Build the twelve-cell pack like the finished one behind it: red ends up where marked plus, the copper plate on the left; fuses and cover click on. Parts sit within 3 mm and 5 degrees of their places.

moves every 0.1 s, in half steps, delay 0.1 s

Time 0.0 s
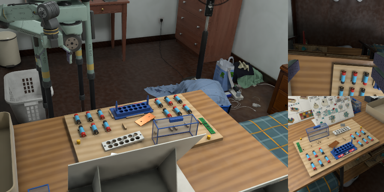C531 R403652556500600500588500548120e329614601

hold
Re498512490
Re496534473
Re497546463
Re499534473
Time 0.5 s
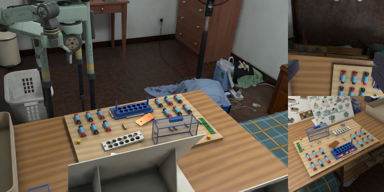C531 R403652556500600500588500548120e328618598

hold
hold
hold
B500502499
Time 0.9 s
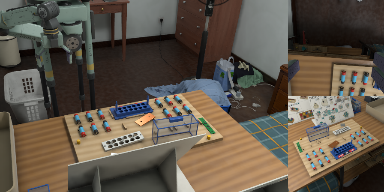C531 R403652556500600500588500548120e328622595

B500506498
B500513496
B500519494
B500525491
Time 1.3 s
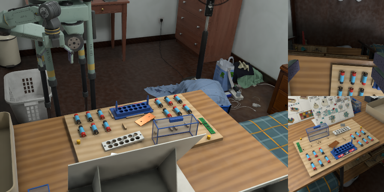C531 R405652557500600500588500547120e330622596

B500530490
B500534488
B500537487
B500539487
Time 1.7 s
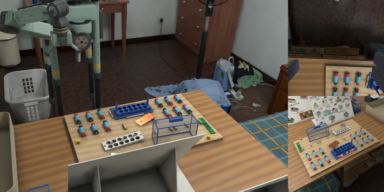C531 R413652563500600500590500544120e338622604

B500541486
B500541486
B500540486
B500538487
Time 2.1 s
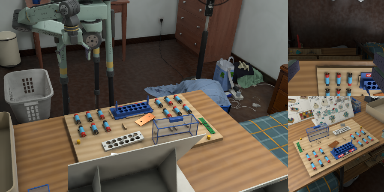C531 R422652569500600500591500541120e350622613

B500535488
B500531489
B500526491
B500521493
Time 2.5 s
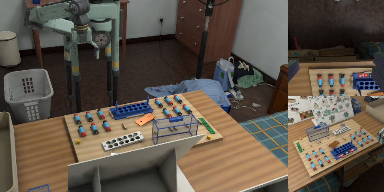C531 R433652575500600500593500537120e361622622

B500516495
B500509497
hold
hold
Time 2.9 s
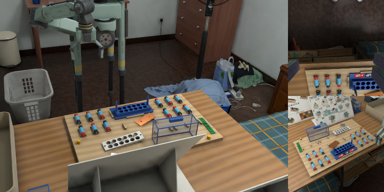C531 R437652577500600500593500536120e367622625

hold
hold
hold
hold
R524504489501480498460e511482490
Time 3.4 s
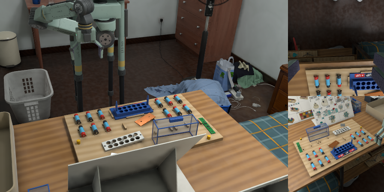C531 R436652577500600500593500536120e367622625

R549508479503460495460e521480466
R562510473502448494460e527502439
R568514472503438492460e530524419
R570518471503436492460e536532414
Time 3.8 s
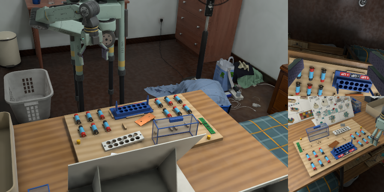C531 R447654572503600502578496562105e371620618

R574518469503436492460e542512427
R574518469503438492460e545496441
R573518471501438491460e547508437
R574520469502436489460e552526429
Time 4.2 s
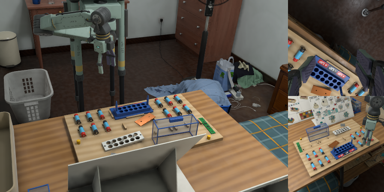C531 R463658566506600508540490591069e380623602

R571522469504438490460e556514438
R571522469503438492468e559500448
R573520471501438491500e566510445
R574522469501438491500e570524442
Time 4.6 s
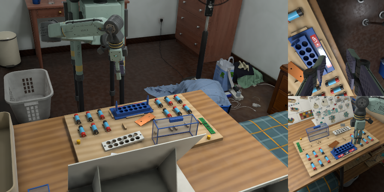C531 R478662559508599514493487599033e392626588

R574524469503438492500e572514451
R574524469503436492500e576500458
R571522469501436491500e577508461
R571524469501436491500e577516464
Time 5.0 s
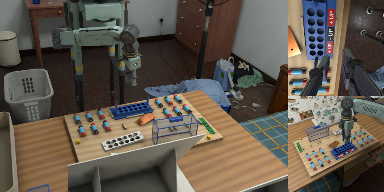C531 R495667553505598520447486584023e409628577

R574526469501438491500e583506470
R573524471501438491500e584504475
R571524469501436491500e587508479
R570528471503436492500e590500486
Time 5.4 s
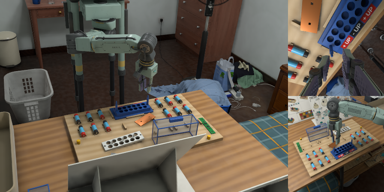C531 R509672547502597523417488555023e427631570

R568528472503438492500e589502490
R568528472502438489500e591514491
R565530472502438489500e588522496
R562532473501436491500e589524502
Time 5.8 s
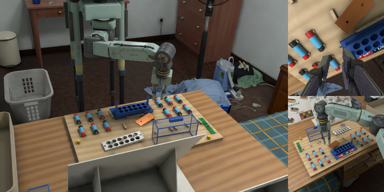C531 R524678541496597526401493511023e447633567

R555532476501440491500e581522506
R542534482500452493500
R532534487499464494500
R516522494499480497500
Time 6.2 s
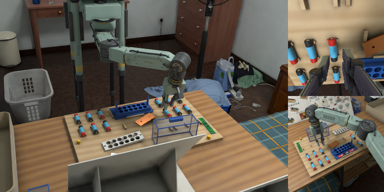C531 R537686536490596525407499464023e465638568

hold
hold
hold
hold
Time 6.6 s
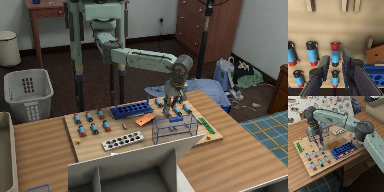C531 R538688535489597524409500459023e468640568

hold
R502520501
R503538502
R502540501
R501528498498500499500
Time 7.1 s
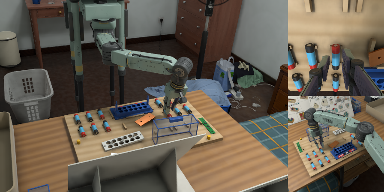C531 R538692536489597524409500459023e468642568

R500522500
R500518500
R500512500
R500504500500500500489
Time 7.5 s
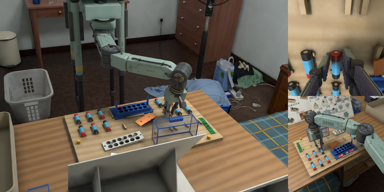C531 R538697536490597523409500459023e467645568

R500500500e503492499
hold
hold
hold
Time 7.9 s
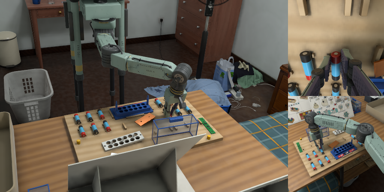C531 R538698535490597523409500459018e467644568

hold
R500498500
R500490500
R500476500498502499500
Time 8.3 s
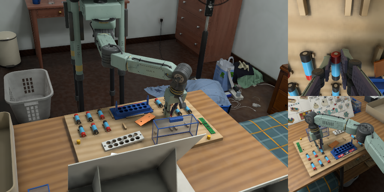C531 R538698536490597523409500459017e467644568

R498450499487500494500
R494428498474500488500
R488420500463500484500e420442499
R486426503456500479500e407436505
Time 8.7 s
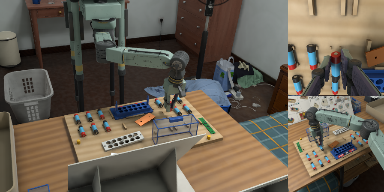C531 R537686535496599510408500460017e461638567

R484436506452500479500
R482444510450500478500
R480452513450500478500
R479458515451498476500
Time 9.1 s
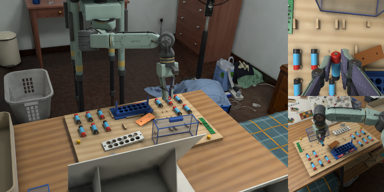C531 R534672537512595472408500460017e441626569

R479464515451492476500e416476525
R479470515453486477500
R476474516454482476500
R473480516455478474500
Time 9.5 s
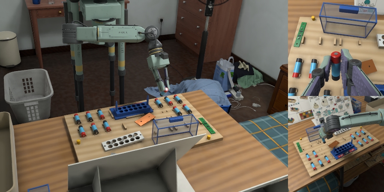C531 R529665540531575442412500453017e422621574

R471484515458474473500
R470488514461472473500
R468494510463468472500
R465498506469464471500
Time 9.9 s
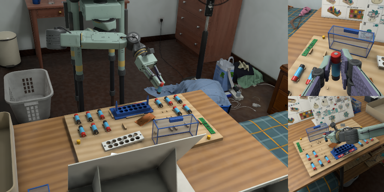C531 R523662543556546431422501437017e401631580

R463500503476458475500
R463504498483454482500
R467510493492452490500
R469514490498452496500
